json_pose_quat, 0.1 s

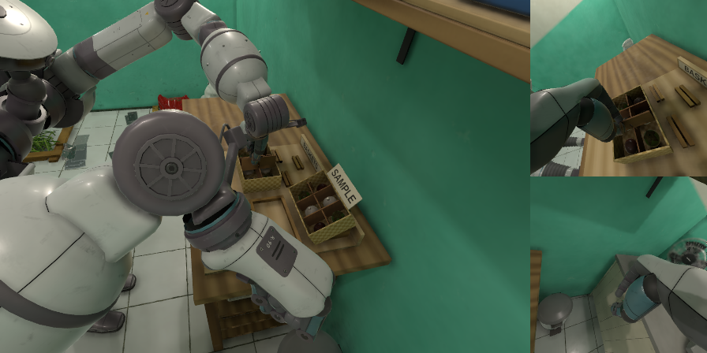R 756 -525 274, 0 0 -100, 86 -50 0, 4, tips 21 40 153, 24 76 154, 9 54 93. L 732 9 106, -1 3 -100, 34 -94 -4, 0, tips 21 -47 153, 25 -68 155, 9 -55 88. Base. Camera 707 -678 649, 7 74 -67, 100 -5 6
{"right": {"position": [0.756, -0.525, 0.274], "rotation": [0.002, -0.867, -0.499, 0.000], "gripper": 0.004, "thumb": [0.021, 0.040, 0.153], "index": [0.024, 0.076, 0.154], "middle": [0.009, 0.054, 0.093]}, "left": {"position": [0.732, 0.009, 0.106], "rotation": [0.018, -0.985, -0.174, 0.002], "gripper": 0.000, "thumb": [0.021, -0.047, 0.153], "index": [0.025, -0.068, 0.155], "middle": [0.009, -0.055, 0.088]}, "base": [0.000, 0.000, 0.000]}

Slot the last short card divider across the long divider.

{"right": {"thumb": [0.022, 0.040, 0.153]}, "left": {"position": [0.732, 0.009, 0.101], "thumb": [0.022, -0.048, 0.153], "index": [0.025, -0.067, 0.154]}}
